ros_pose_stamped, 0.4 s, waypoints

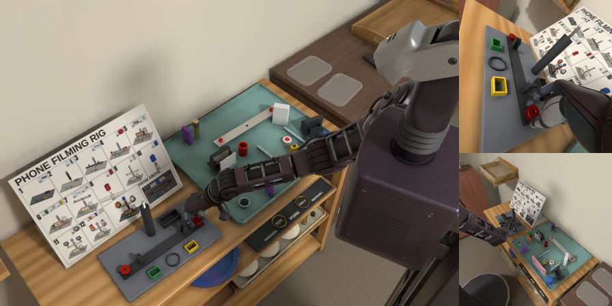R 510 -56 37, 0 1 -100, 93 38 0, 6, tips 1 26 105, 24 50 105, 6 37 59, -8 34 53, -18 34 47. Base. Camera 80 535 1184, 31 -57 -76, -88 -47 -1
pose: {position: {x: 0.5101, y: -0.0564, z: 0.0371}, orientation: {x: -0.559, y: -0.829, z: -0.003, w: 0.004}}
gripper: {position: 0.0055}
thumb: {thumb_x: 0.0012, thumb_y: 0.0256, thumb_z: 0.1053}
index: {index_x: 0.0241, index_y: 0.0503, index_z: 0.1052}
middle: {middle_x: 0.0056, middle_y: 0.0373, middle_z: 0.0586}
ring: {ring_x: -0.0080, ring_y: 0.0343, ring_z: 0.0527}
little: {little_x: -0.0183, little_y: 0.0341, little_z: 0.0473}
base: {forward: 0.0000, left: 0.0000, turn_left: 0.000}

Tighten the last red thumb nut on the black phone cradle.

pose: {position: {x: 0.5104, y: -0.0565, z: 0.0370}, orientation: {x: -0.559, y: -0.829, z: -0.003, w: 0.004}}
gripper: {position: 0.0000}
thumb: {thumb_x: 0.0156, thumb_y: 0.0368, thumb_z: 0.1012}
index: {index_x: 0.0152, index_y: 0.0413, index_z: 0.1015}
middle: {middle_x: 0.0056, middle_y: 0.0373, middle_z: 0.0579}
ring: {ring_x: -0.0080, ring_y: 0.0343, ring_z: 0.0528}
little: {little_x: -0.0182, little_y: 0.0340, little_z: 0.0474}
